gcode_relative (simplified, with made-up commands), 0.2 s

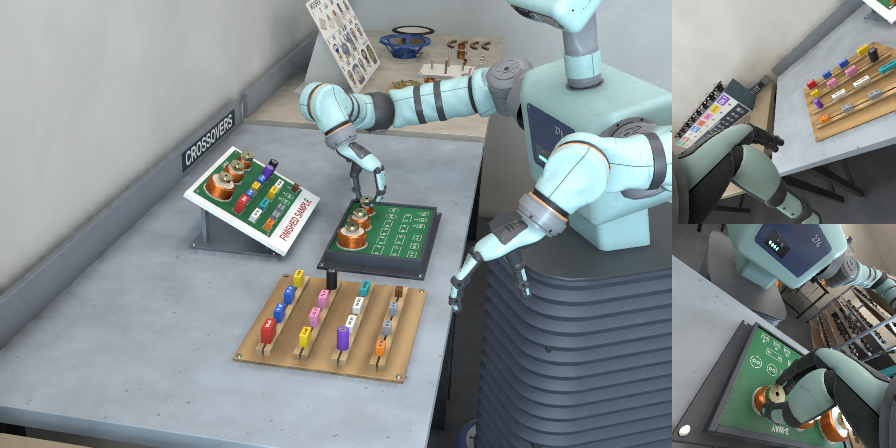R 469 -97 905, 0 0 -100, -64 77 0, 25, tips 15 19 105, 16 58 106, 2 55 105. L 475 471 994, 0 0 -100, -100 1 0, 81, tips 13 10 103, 18 -89 104, 3 -90 105. Base. Camera 932 1358 1538, -24 -88 -41, -97 26 1

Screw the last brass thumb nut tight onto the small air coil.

T1 G91 G1 X-0.9 Y0.4 Z-0.1 A0.0 B0.0 C19.0 S30.9
T1 M100 (thumb) -2.1 2.6 0.0
T1 M100 (index) 0.4 -1.2 0.0
T1 M100 (middle) 1.1 0.5 0.0
